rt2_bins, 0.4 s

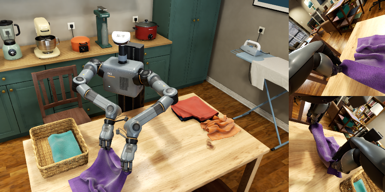R 639 184 922, 10 1 -100, 99 9 10, 1, tips 16 35 124, 24 53 125, 6 52 126, -13 48 121. L 739 341 920, 10 2 -100, -98 -18 -10, 1, tips 17 -35 124, 24 -52 125, 6 -53 125, -13 -49 121. Base. Camera 1533 719 1915, -80 -29 -53, -36 93 3

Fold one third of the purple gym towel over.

0 122 128 178 128 121 137 255 128 128 128 128 128 128 128 128 128 128 128 128 110 137 179 130 121 128 255 128 128 128 128 128 128 128 128 128 128 128 128 128 128 128
